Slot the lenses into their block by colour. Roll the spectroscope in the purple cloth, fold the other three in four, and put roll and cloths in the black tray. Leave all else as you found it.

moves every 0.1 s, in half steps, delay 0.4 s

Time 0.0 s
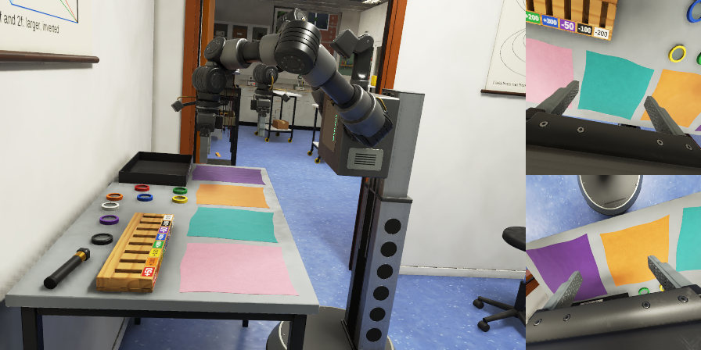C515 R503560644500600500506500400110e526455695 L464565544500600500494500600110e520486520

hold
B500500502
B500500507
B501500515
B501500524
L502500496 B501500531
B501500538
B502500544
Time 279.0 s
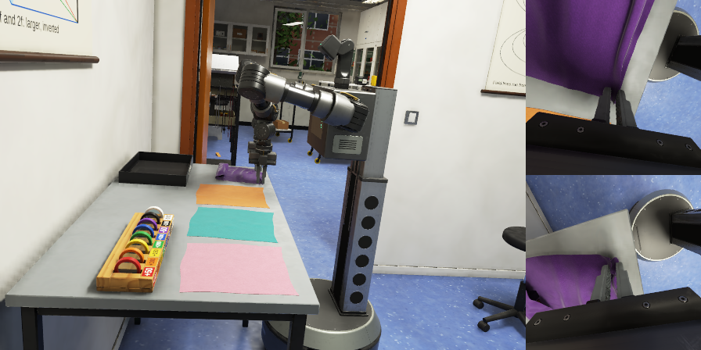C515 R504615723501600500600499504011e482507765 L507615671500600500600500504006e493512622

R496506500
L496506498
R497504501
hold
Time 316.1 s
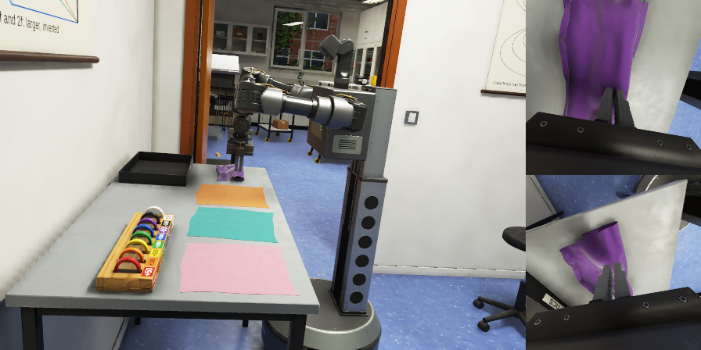C515 R481601720501597478600500504006e485514794 L483609690498597522600501504006e492525616

L509504499
hold
hold
hold
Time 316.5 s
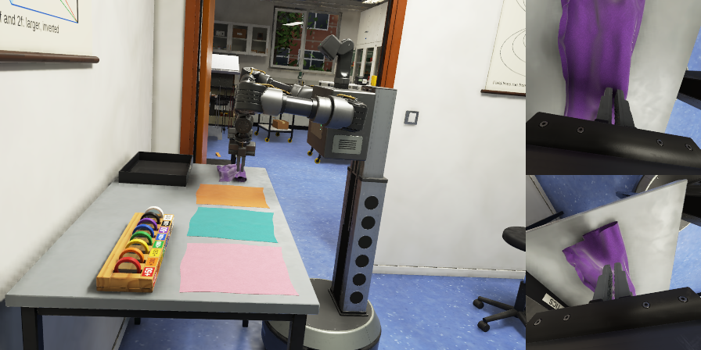C515 R481601720501597478600500504006e485514794 L485609690498597522600501504006e492525616

hold
R500500504502500501504 L500496500499502497500
R502498510506500501510 L500488500496506498500
R505496515508500501500 L499486502496514500500
R506496516508500501506 L497488501493524501503
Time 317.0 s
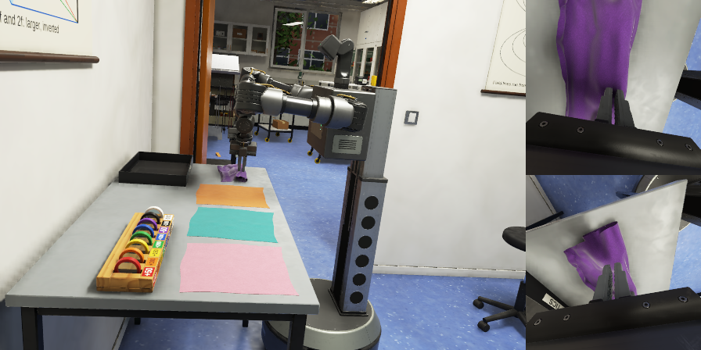C515 R481601720501597478600500504006e485514794 L486608690498597522600501504006e492525616

R508496517509500499500 L495492502490528502500
R507496518511500500506 L492496503490530504500
R506496518511500500500 L495498502490532502500
R506496516509500499506 L495498502490534502500
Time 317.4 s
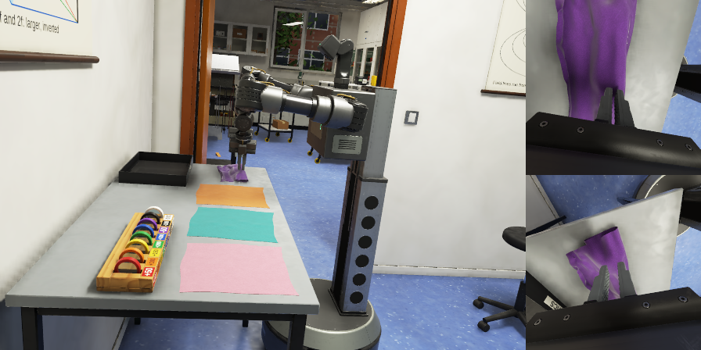C515 R481600723500598482600500504022e485513793 L486606690500598520600500496006e492523617

R506496516509500499500 L495500502490532504500
R506496516510500502506 L495502502490532504500
R507496518510500502500e503480488 L495506502490532504500
R506496516509500499504 L495508502490532502500e501484538
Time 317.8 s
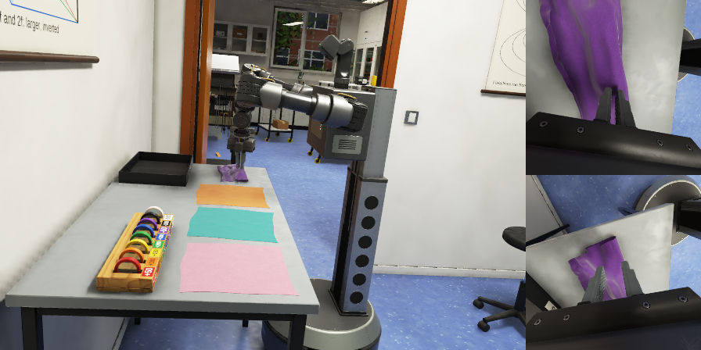C515 R483600726500599489600500504034e485510792 L485606690502599512596501473008e491520623

R505496513509500499500 L495508502490528502500e503478538
R504496510506500501500 L497504503492522503500e506472533
R503498508 L499502502
L500500500
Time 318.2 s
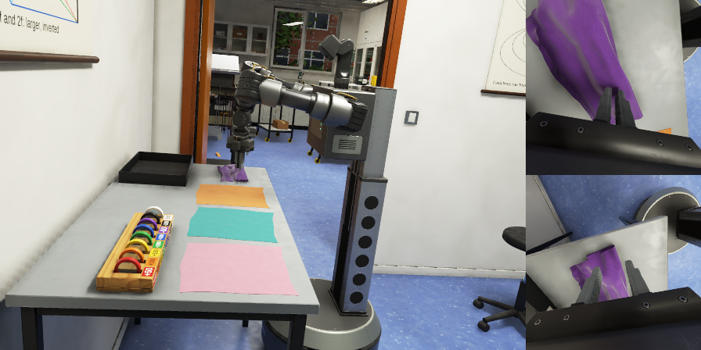C515 R484599730500600496600501504044e485507790 L483606691501600504587501451008e491517630

R500500500 L501502498500500500500
hold
hold
L500508500
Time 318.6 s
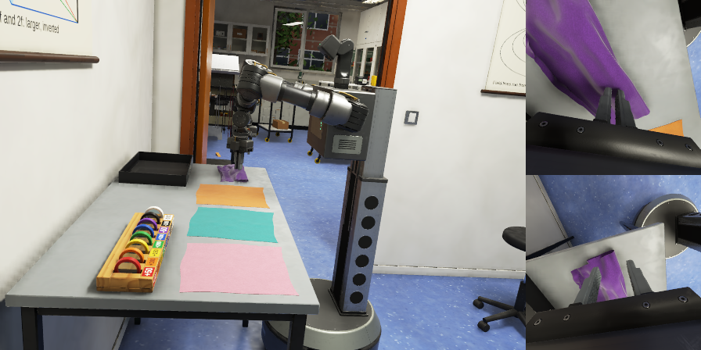C515 R485598732500600499600500504044e486505789 L483607691500600499580499440008e492513637

L500514500
L500514500
L500508500
hold
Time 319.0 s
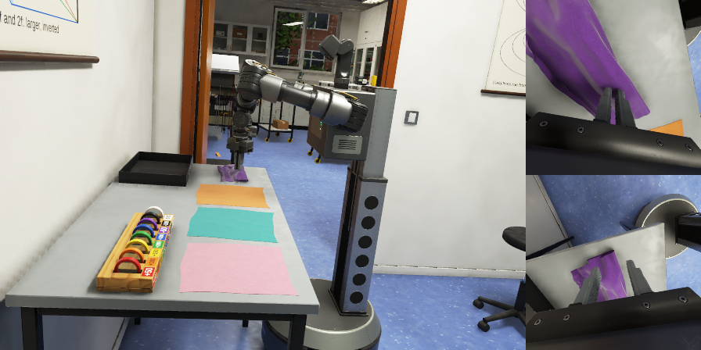C515 R485598732500600499600500504044e486505789 L483608691500600499580499440008e492513637

hold
hold
L500506500
hold
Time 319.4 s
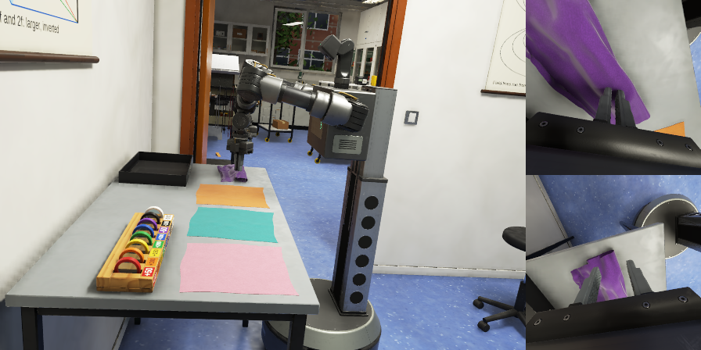C515 R485598732500600499600500504044e486505789 L483609691500600499580500440008e492514637

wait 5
L504504502
L508506501
L510506502
L513506501
L513506501
L511506500
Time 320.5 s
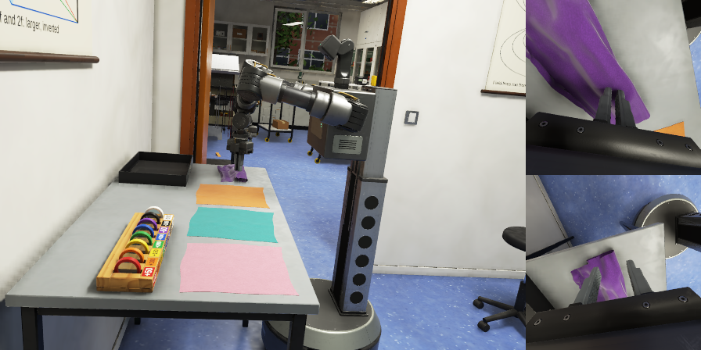C515 R485598732500600499600500504044e486505789 L483609691500600499580499440008e492514637

L511506500
L511506500
L513506501
L513506501
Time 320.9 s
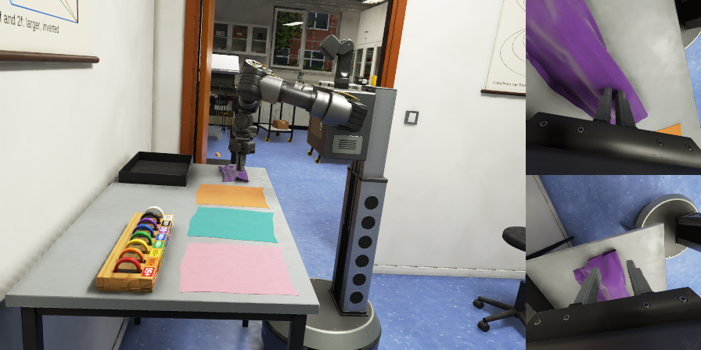C515 R485598732500600499600500504044e486505789 L485609691500600500580500440009e492514637

L513506501
L513506501
L513506501
L511506500
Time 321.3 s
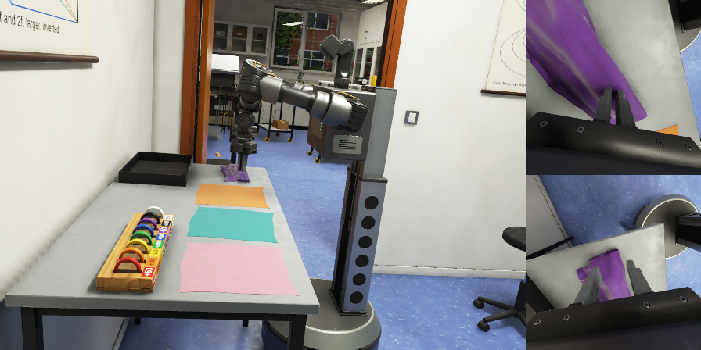C515 R485598732500600499600500504044e486505789 L487609692500600500580500440009e492514637

L511506500
L513506501
L513506501
L510506502
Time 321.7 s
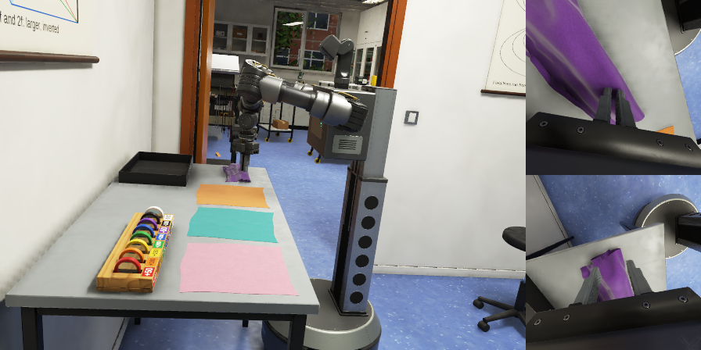C515 R485598732500600499600500504044e486505789 L489609692499600499580500440009e492514637

L510506502
L511504500
L511502500
L510502502
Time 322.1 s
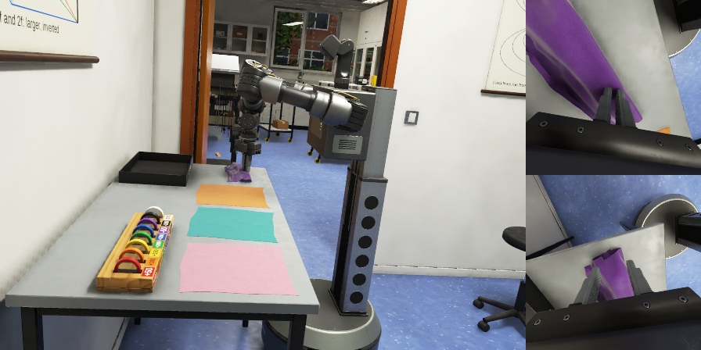C515 R485598732500600499600500504044e486505789 L491609692499600499580500440009e492514637

hold
L502500501
hold
hold
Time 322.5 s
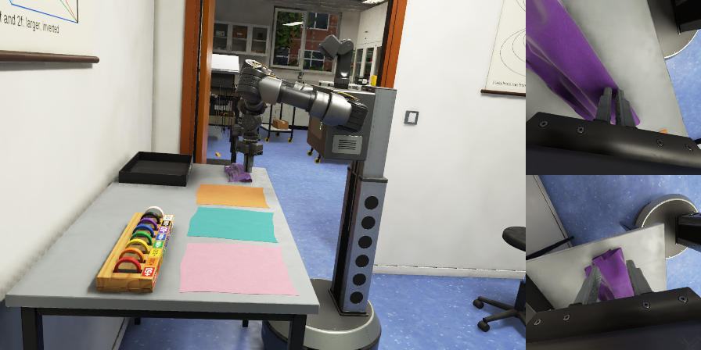C515 R485598732500600499600500504044e486505789 L493610692500600499580500440008e491515637

L501502498
R499500497500500500495 L500496500
R495502491498498499500 L500486500502502501500
R488502486496496498500 L498476499502500501500
R484502482494496499500 L496474498503494499500
R483502480492496499495 L490480498505486498500
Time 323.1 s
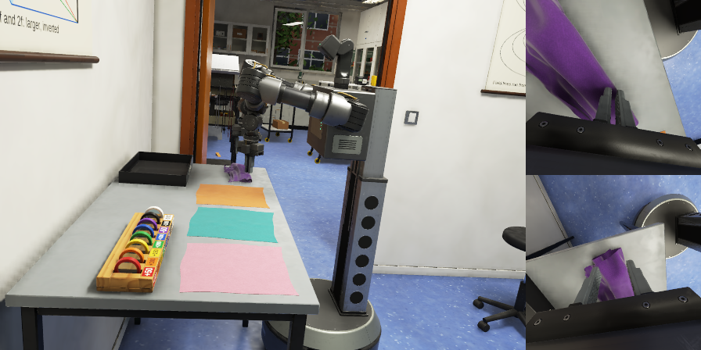C515 R485598732500600499600500504044e486505789 L494610692500600499580499440008e491515638

R483504480492498499500 L484490497507476499500
R483504480492498499495 L480496496507472499503
R483504480491496501500 L478498495510470498503
R485504479491496501495 L478496495510470498503
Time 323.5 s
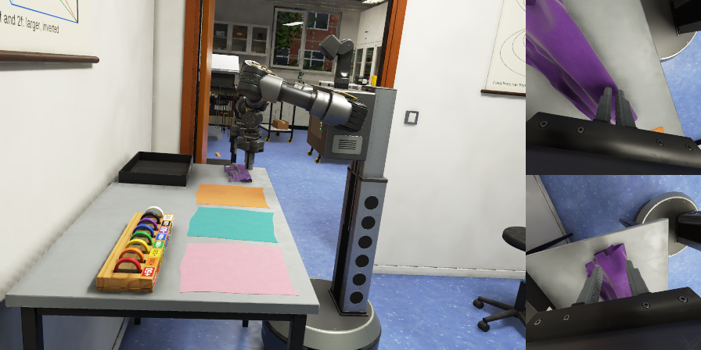C515 R483598730500600497600500507039e485506788 L494606692500600501581500441008e492513636

R490506476494496499500 L480496496507470499503
R493506475494496499495 L479498498507470499503
R496508474494498499500 L479498498510470498503
R496508474494498499495 L480500496510470498497
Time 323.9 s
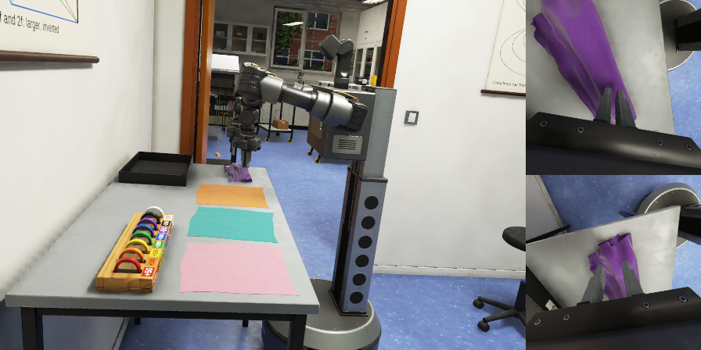C515 R479599725501600491600499509029e484509789 L490605691501600507591502458008e492514630

R496508474494496499500 L480502496507472499500
R495508476494496499496 L480502496507470499500e502508481
R495508476494498499500 L481502498510470498497e502508479
R495508476494498499497 L482502497510472498500
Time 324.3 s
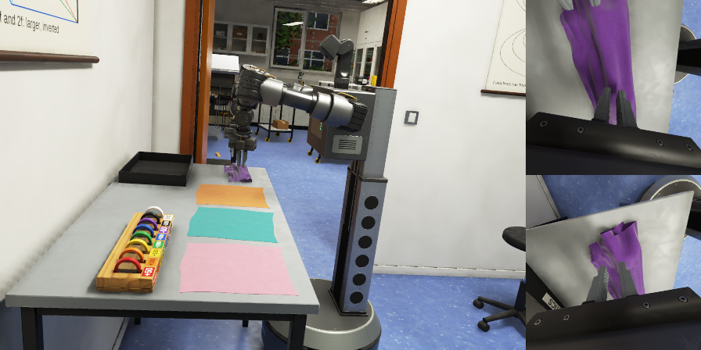C515 R477601720502599486599499511019e483512787 L485604691500599513598502479011e492517624

R498508480494498499500 L486502496507478499500
R497506486496498500497 L490502498504484500500
hold
L499500502500498500500
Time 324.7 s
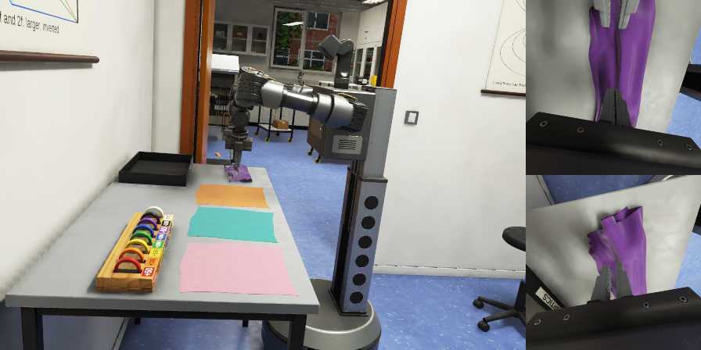C515 R476603715503598481599500514010e482514785 L481604690498598519600501502000e492519619

hold
hold
R501506498 L500506500
R501514498 L500514500
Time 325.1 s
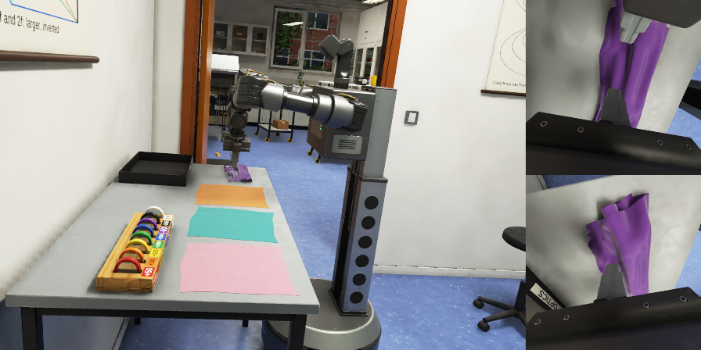C515 R475604711503598478599500515000e481516784 L478605690496597522599500514000e492521617

R500522500 L500520500
R500526500 L500522500
R501526498 L500524500
R501526498 L502524501
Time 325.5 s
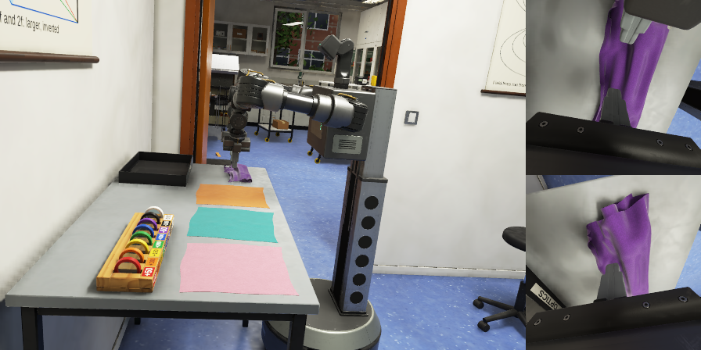C515 R475604711503598478599500515000e481516784 L478605690496597522599500514000e492521617

R500524500498502499500e498514499 L502520501
R500518500 L500514500
L500508500
R502502501
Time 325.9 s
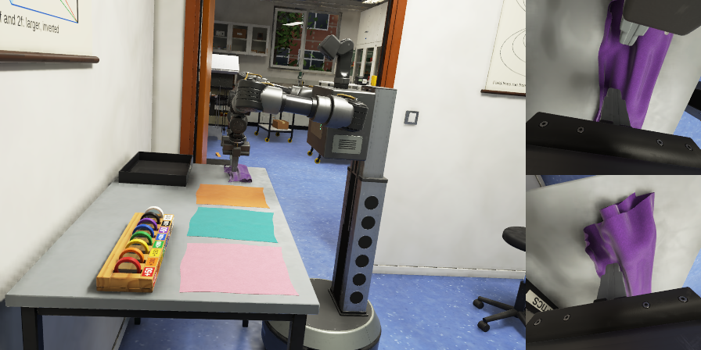C515 R475609711503598478599500515000e481520783 L478610690497597522599500514000e492524617

hold
hold
R500502500 L500500500
R500506500 L500504500
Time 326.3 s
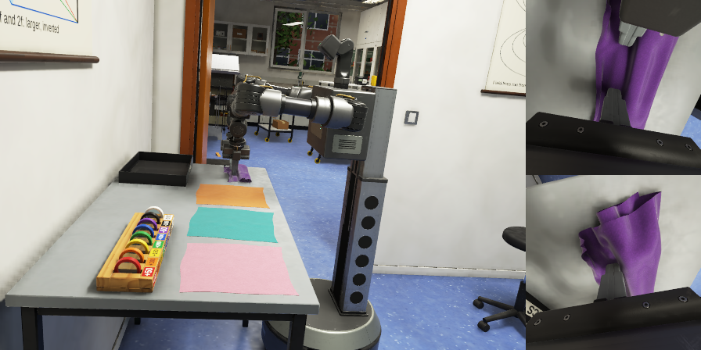C515 R475613711504597478599500514000e480523783 L478613690497597522599500514000e491527618

R500508500 L500510500
R500506500 L500508500
R500504500 L500504500
L500504500
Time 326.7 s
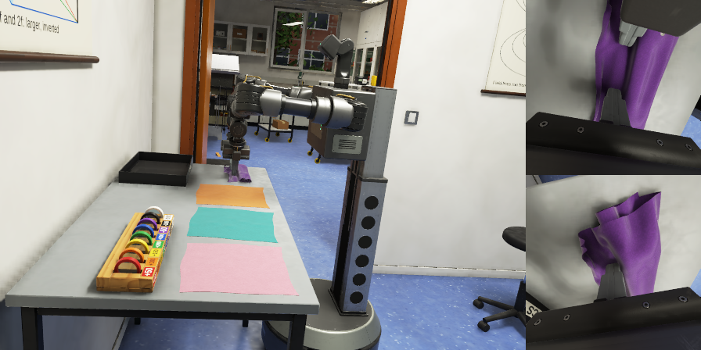C515 R475614711504597478599500514000e480523783 L478614690496597522599500514000e491527618

R500504500
hold
R500502500
R494502498 L494504498
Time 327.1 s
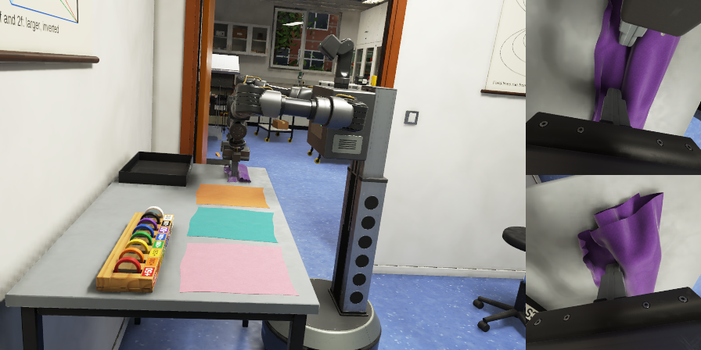C515 R475615711504597478599500514000e480524783 L478615690496597522599500514000e491528618

R490502498 L490504498
R487502499 L486502496
R486502498 L486502496
R486502498 L486504498500498500500
R488502497 L487504499
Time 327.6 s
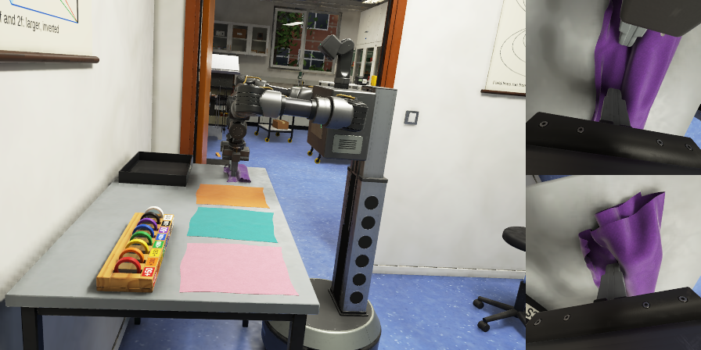C515 R475615711504597478599500514000e480524783 L478615690496597522599500514000e491528618

R488502497 L488504497
R486502496 L486504496
R486504496 L486504496
R486502498 L486504496
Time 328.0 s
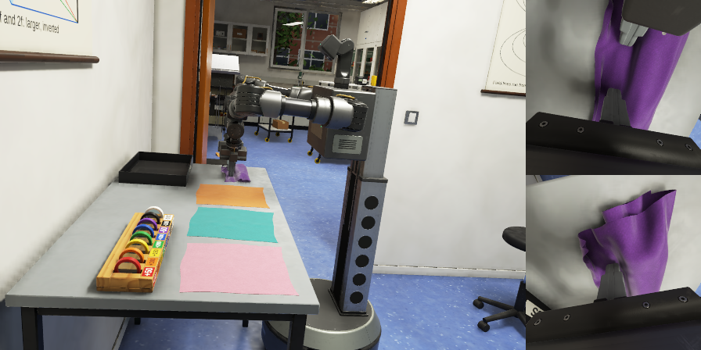C515 R472615711504597478599500514000e480524782 L475615690496597522599500515000e491528618

R487502499 L486502498
R486504498 L486504498
R486504498 L486504498
R488502497 L486504496
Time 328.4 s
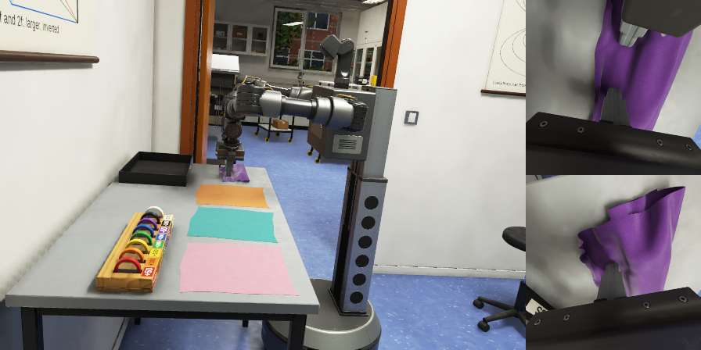C515 R469615710504597478599500514000e480524781 L473615689496597522599500515000e491528618

R486502496 L488504497
R486502498 L488504497
R486504498 L486504498
R487504499 L486504498
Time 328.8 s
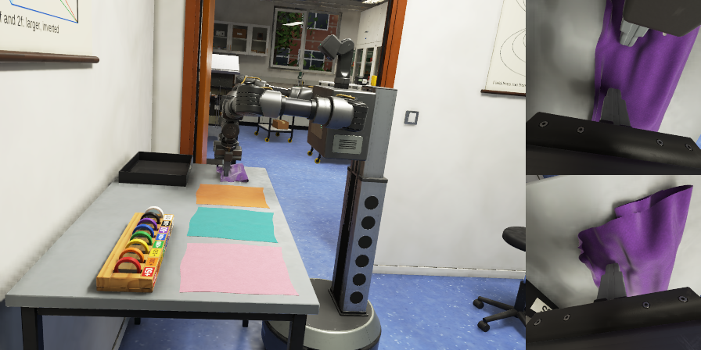C515 R467615710504597478599500514000e480524780 L470615689496597522599500515000e491528618

R492502499
hold
hold
hold
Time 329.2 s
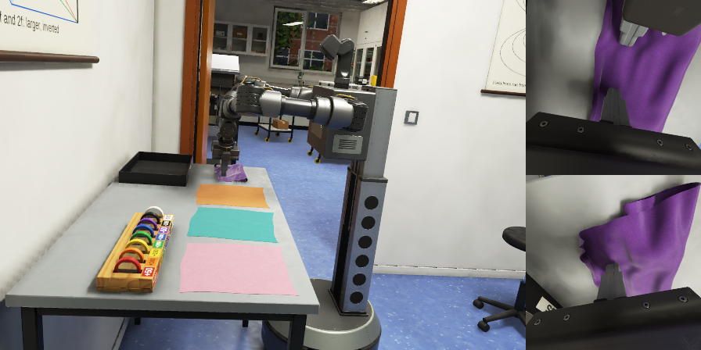C515 R464615709504597478599500514000e479524779 L467615688496597522599500515000e491528619

R500492500500500500507 L500492500500500500507
R502482501499498502512 L500482500500502500512
R506472501 L506472502
R513470501502500501508 L514470504500500500511
R521474502 L522474505
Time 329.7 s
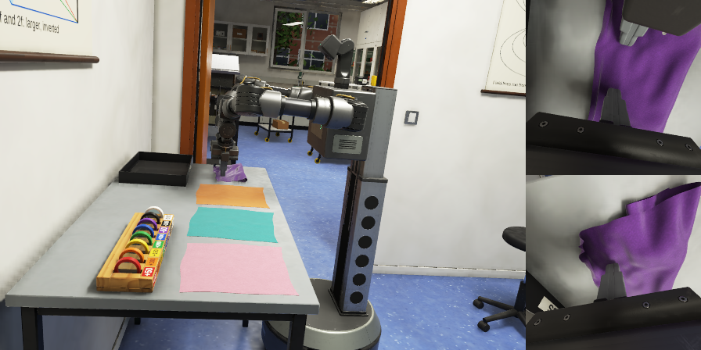C515 R464615709504597478599500514000e479524779 L467615688496597522599500515000e491528619

R530482502500500500508 L528480505500500500507
R533486503 L532486507
R537488505500500500507 L535490509501500498507
R537490505 L536490507
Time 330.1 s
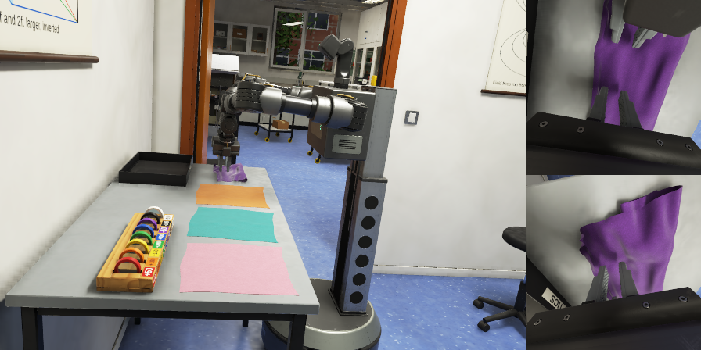C515 R465609709503598478599500515019e480521780 L469609689497597522599500515020e491525618

R538494503500500500506 L537492505500500500507
R536498502 L537498505
R536504502500500500505e501496503 L537504505500500500504
R533506503 L532506503
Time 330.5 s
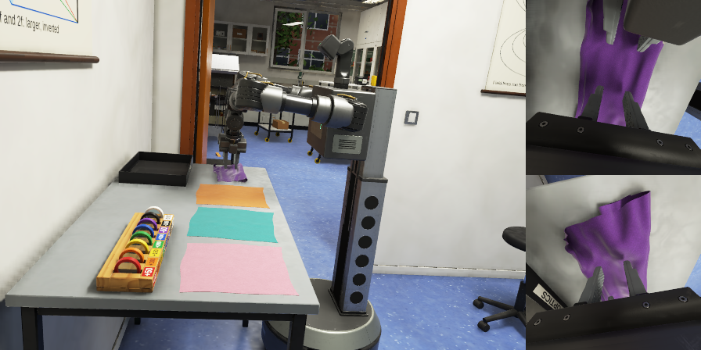C515 R473606710502598478599501515034e481519782 L476606690497597523599500515034e492523617

R526504500 L526506500
R515502500 L515504500e501494503
Le501490503
hold
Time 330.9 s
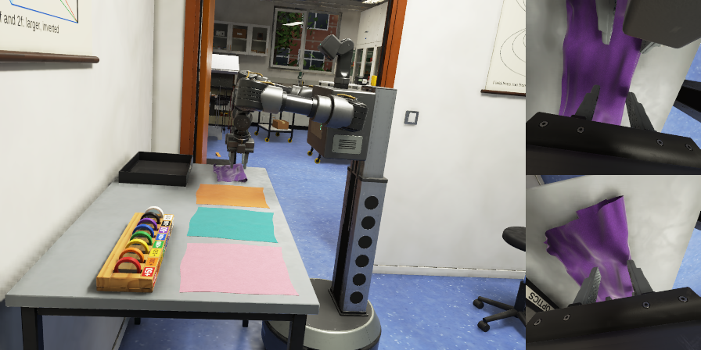C515 R481606711502598478599501515045e481518784 L483606691496597522599500515045e492523617

L500498500
L500500500
R501506498 L500504500
R500512500 L500512500
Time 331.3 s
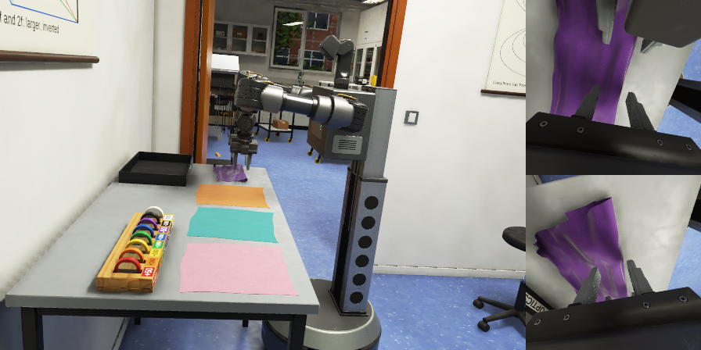C515 R483606711502597478599501515045e481518784 L486607691497597522599500515045e492523617

R500516500499500497500 L500516500
R498520499 L500520500
R498522499 L500520500
R498520499 L500520500
R500516500 L500516500
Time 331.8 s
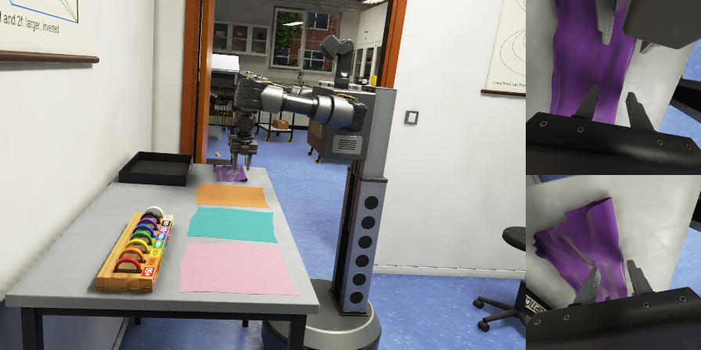C515 R483608711502598478599501515045e481519784 L486608691497597522599500515045e492523617

R502514501 L500514500
hold
R500502500 L500502500
hold
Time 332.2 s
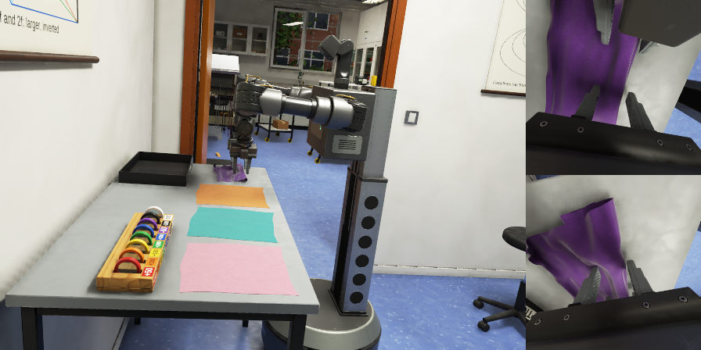C515 R483612711503597477599500515045e480523784 L486612691497597522599500515045e491527617

R500500500
R500500500500500500496 L500500500500500500496
hold
L500500500500500500496
R500500500500500500496 L500500500500500500496
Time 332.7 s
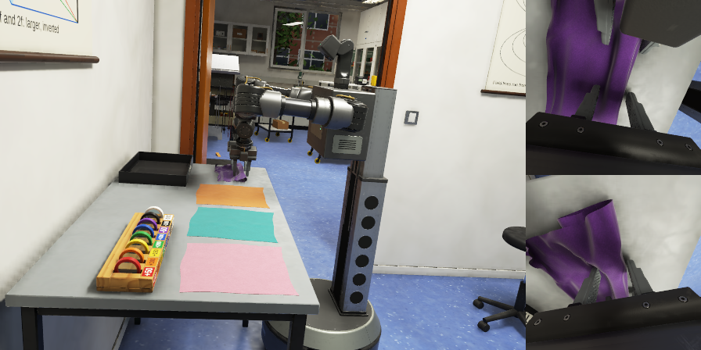C515 R483614711503597477599500515045e480524784 L486614691497597522599500515045e491528617

L500500500500500500496
R500500500500500500496 L502500501500500500496
L502500501500500500496
R500500500500500500496 L500500500500500500496
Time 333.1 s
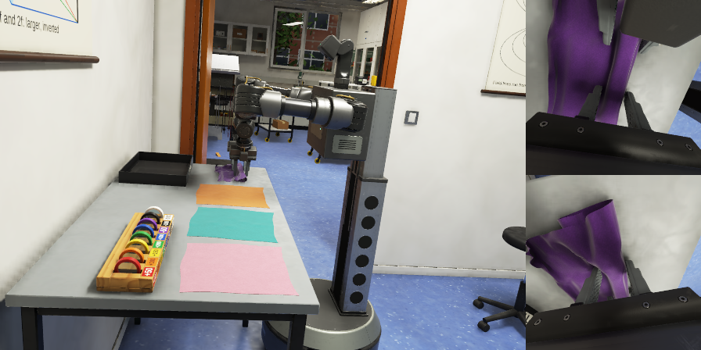C515 R483614711503597477599500515037e480524784 L486614691497597522599500515037e491528617

L500498500500500500496
R502500501500500500496 L500498500500500500496
L500500500500500500496
R500500500500500500496
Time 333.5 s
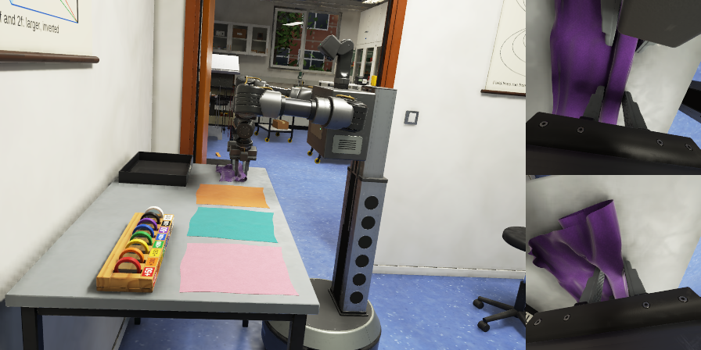C515 R483614711503597477599500515029e480524784 L486614691497597522599500515029e491528618

L501500498500500500496
R500500500501498498496
hold
R500500500500500500500
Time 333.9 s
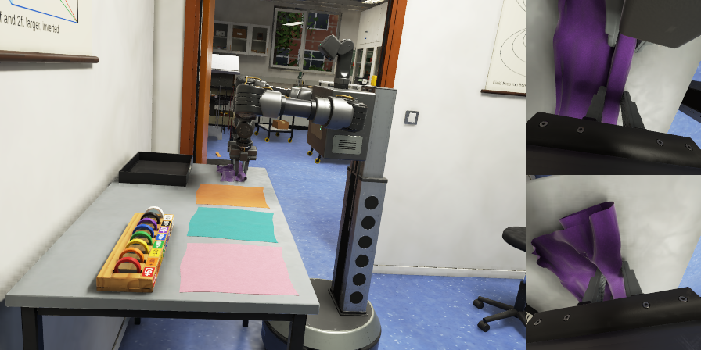C515 R483614711503597477599500515027e480524784 L486614691497597523599500514026e491528618

hold
hold
R502492501501500498500 L500494500499500497500
R501484503502500496500 L500486500500500496500
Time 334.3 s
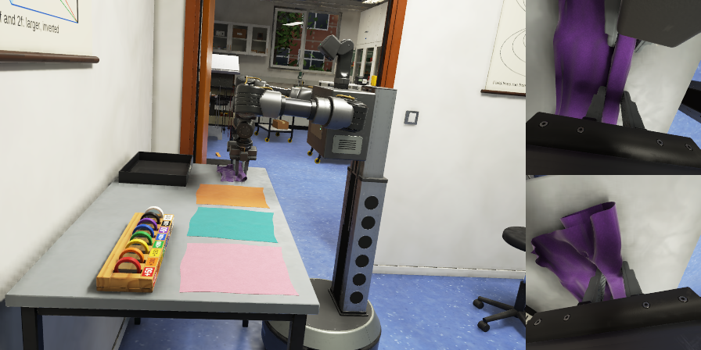C515 R483614711504597478599499515027e480524783 L486614691497597523599500515026e491528617

R501476503501502494500 L500478500501500494500
R502472501502502490500 L499474497500500489500
R502474501503502488500 L499474497499502487500
R499474502502502486500 L499474497500502485500
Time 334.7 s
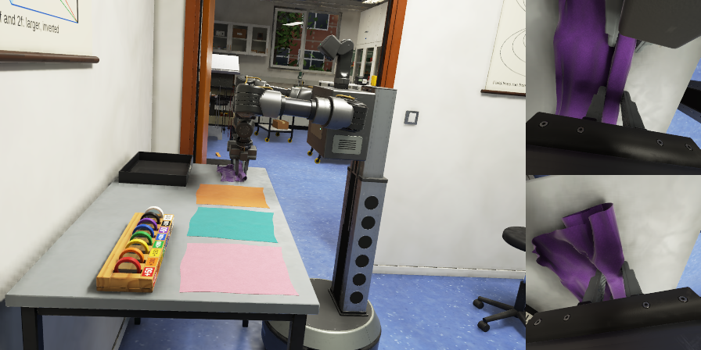C515 R483613711505597478599499515027e480524783 L486613691498597522599499514026e491528617

R499476502503502484500 L499476497503502484500
R499476502503502482500e501482492 L496476498503502484500
R500476500503502482500 L499476497501504483500
R502476501503504484500 L499476497501504483500
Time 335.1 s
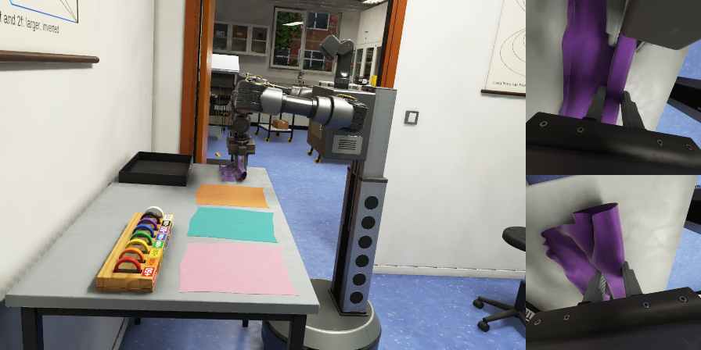C515 R483608711512597479599491513027e481521784 L486608691506597523599491513026e492525617

R501476503503504484500 L498478499502502481500
R499476502503502484500 L498478499501502483500
R500480500502502486505 L499482497501502487500
R501486498502502490500 L499486497502502490500
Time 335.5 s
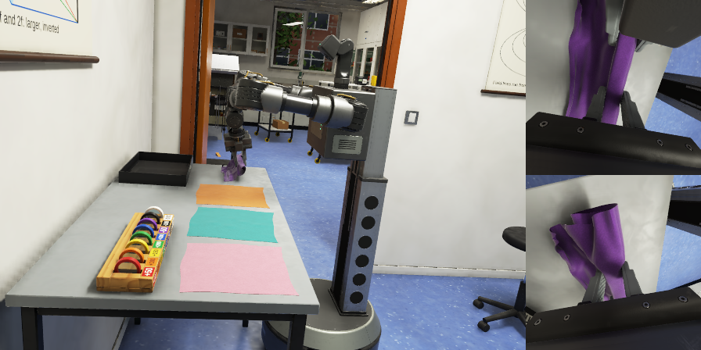C515 R483603711524595480597478511027e481518782 L485602691519595524597478511026e492523617

R502492501 L501492498
R502496501501500498500 L500496500
hold
hold
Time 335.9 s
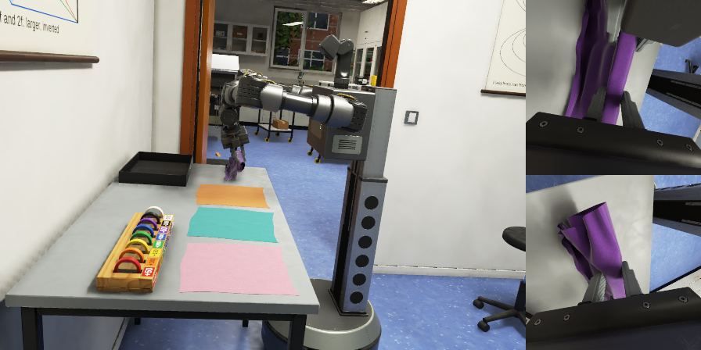C515 R483598711534592480594468509027e481517781 L485598691530592525594467509026e492521618

R500500500
hold
hold
hold
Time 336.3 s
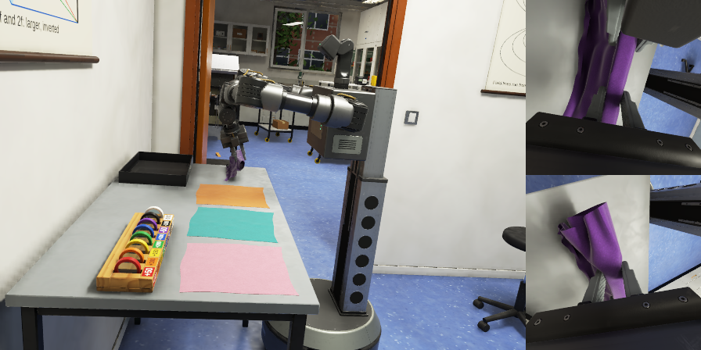C515 R483597711535592481594466509027e481516781 L485597691531592525594466508026e492521619

R514498502499500497500 L513500499499500497500
R530498502501500494500 L529498499500500496500
R545496502501500492500 L545496502501500492500
R558494503502500490500 L558494501500498489500
R564494503500500489500 L565494501500498489500
R568494505501500487500e501508513 L568496503501500487500e503512484
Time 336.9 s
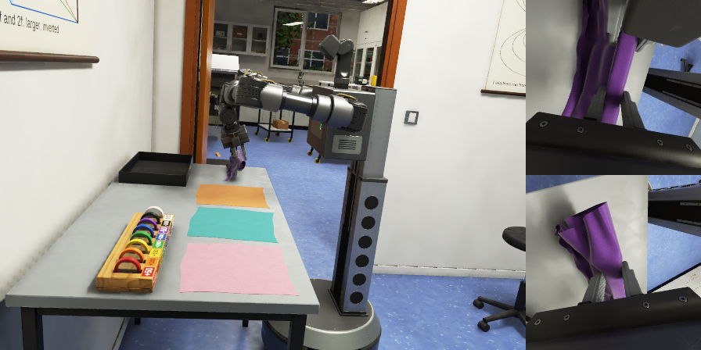C515 R485597711536591480593465509027e481517781 L487597691532591525593465508026e492521619

R568494505501500487500e501508513 L568496503501500487500
R568496505501498487500e500512511 L569496501501500487500
R570500504501498487500 L571500502501500487500
R570500504501500487500 L571502502501500487500
